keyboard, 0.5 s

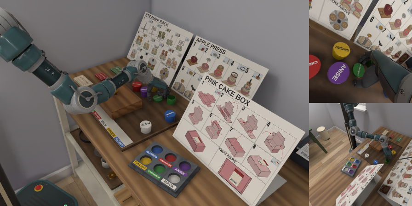R 22 789 1097, 1 100 -1, 92 -1 40, 61, tips 15 8 124, 24 84 125, 6 85 125, -10 40 66, -21 39 60. Base. Camera 812, 1 60 80, 100 -1 0

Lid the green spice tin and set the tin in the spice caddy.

> x11 thumb -1 5 0 index 0 -7 0 middle 1 -6 0
